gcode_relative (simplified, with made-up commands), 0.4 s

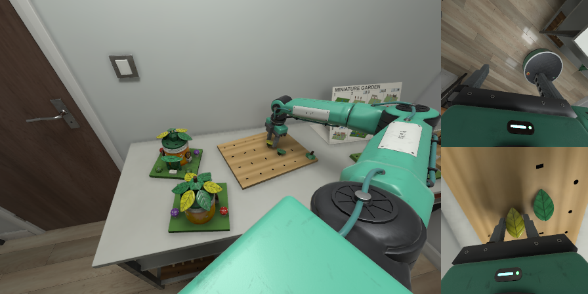R 461 -655 50, 0 0 -100, -96 28 0, 40. L 359 501 314, 0 0 -100, 0 -100 0, 110. Base. Head -38 42. Camera 119 -52 596, 58 -46 -67, -61 -79 0

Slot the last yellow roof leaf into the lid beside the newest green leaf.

T1 G91 G1 X25.7 Y65.5 Z40.4 A0.1 B0.3 C-22.0 S29.5
